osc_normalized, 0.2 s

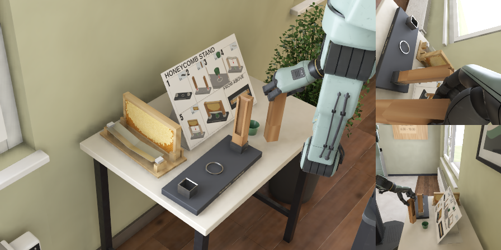R 340 -411 241, 41 -42 -81, 71 70 0, 36, tips 20 30 148, 30 85 150, 8 85 149, -13 49 70. Base. Camera -91 1030 1233, 37 -69 -61, -86 -51 5

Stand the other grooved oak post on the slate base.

[0.000, 0.001, 0.030, 0.000, 0.000, 0.000, 0.63, 0.000, 0.000, 0.000, 0.000, 0.000, 0.000, 0.000, 0.000, 0.000, 0.000, 0.005, -0.018, 0.000, 0.000, 0.000]
